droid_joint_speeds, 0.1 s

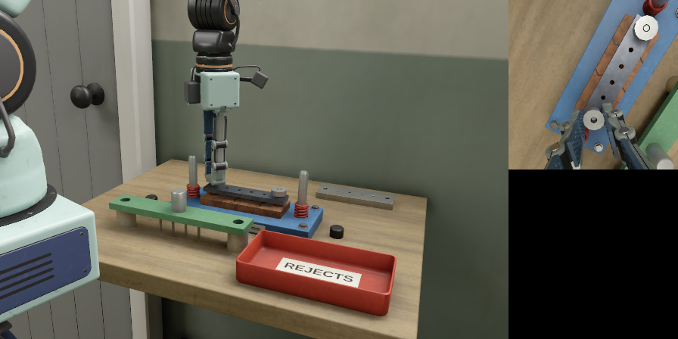R joints -5 24 4 118 -3 37 39, 446 60 85, 0 -1 -100, -47 -88 1, 26. Torso joints 383. Base. Camera -134 -499 355, 74 59 -31, 63 -77 3

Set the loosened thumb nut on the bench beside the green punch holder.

[-0.01, -0.04, 0.04, -0.01, -0.08, 0.08, -0.28, 1.00, 0.000, 0.000, 0.000, 0.00]
